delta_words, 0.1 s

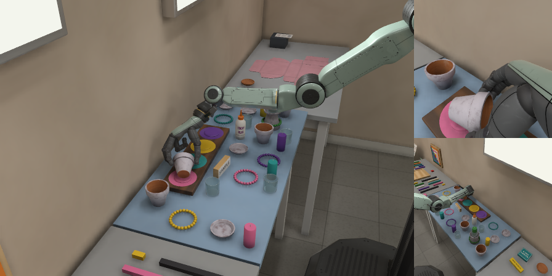R -92 811 1171, 3 86 -52, -100 1 -5, 71, tips 20 11 149, 31 101 150, 8 102 150, -14 52 67. Base. Camera 1699, 0 52 85, 100 1 0

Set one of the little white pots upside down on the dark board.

R right 0 open 1t501499500i500501500m500501500r500498500 B500500500
